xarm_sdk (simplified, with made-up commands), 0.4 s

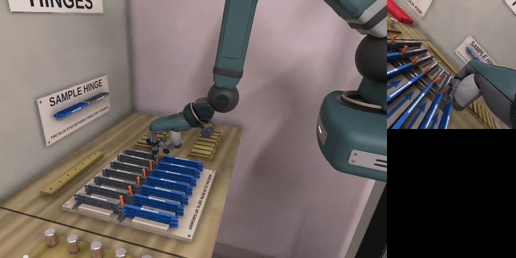R 528 121 62, 24 5 -97, 95 21 25, 0, tips 21 44 80, 18 47 124, 6 43 75. Base. Camera 215 647 414, 34 -85 -41, -92 -39 4
arm.set_servo_cartesian([527.8, 120.6, 61.9, 165.7, -0.1, 102.6])
arm.set_gripper_position(0)
arm.move_thumb(20.9, 43.8, 80.4)
arm.move_index(17.5, 46.7, 124.0)
arm.move_middle(5.9, 43.3, 74.7)
base.move(0.0, 0.0, 0.0)

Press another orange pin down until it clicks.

arm.set_servo_cartesian([526.2, 120.6, 44.4, 165.8, 0.1, 102.5])
arm.move_thumb(20.8, 43.9, 80.4)
arm.move_index(16.4, 52.3, 125.9)
arm.move_middle(5.7, 42.8, 75.1)
base.move(0.1, 0.0, 0.0)
